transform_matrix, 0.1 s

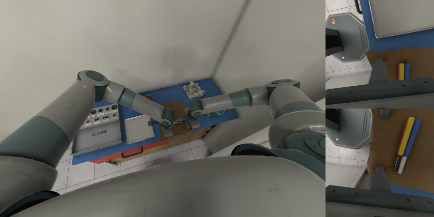R 398 -253 793, 0 0 -100, 100 5 0, 0. L 380 -89 793, 0 0 -100, 100 4 0, 0. Base. Head -12 58. Camera 123 -16 1556, 51 -11 -85, -21 -98 0
right matrix: -0.046 0.999 0.004 0.398 0.999 0.046 -0.002 -0.253 -0.002 0.004 -1.000 0.793; gripper: 0.000
left matrix: -0.038 0.999 0.001 0.380 0.999 0.038 0.001 -0.089 0.001 0.001 -1.000 0.793; gripper: 0.000
base: 0.000 0.000 0.000
head: -0.210 1.014

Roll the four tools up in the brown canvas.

right matrix: -0.046 0.999 -0.008 0.394 0.999 0.046 -0.003 -0.253 -0.003 -0.008 -1.000 0.798
left matrix: -0.037 0.999 -0.008 0.376 0.999 0.037 0.002 -0.088 0.002 -0.007 -1.000 0.798; gripper: 0.015
